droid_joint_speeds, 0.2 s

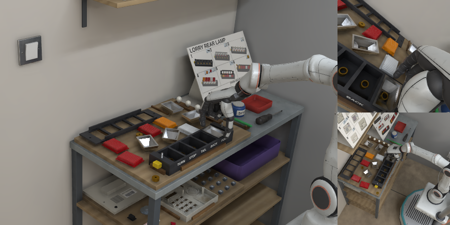R joints 14 0 116 16 35 -46, 608 -70 77, 2 1 -100, 100 9 2, 59, tips 21 11 177, 21 122 178, 9 62 104, -14 57 92, -30 56 83. Torso joints 384. Camera -462 1258 969, 63 -63 -45, -68 -73 7

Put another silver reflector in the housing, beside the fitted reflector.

[0.01, -0.01, -0.02, -0.02, 0.03, 0.00, 0.57, 0.000, 0.000, 0.000, 0.000, 0.000, 0.000, 0.000, 0.000, 0.000, 0.001, 0.001, 0.005, 0.000, 0.000, 0.000, 0.000]
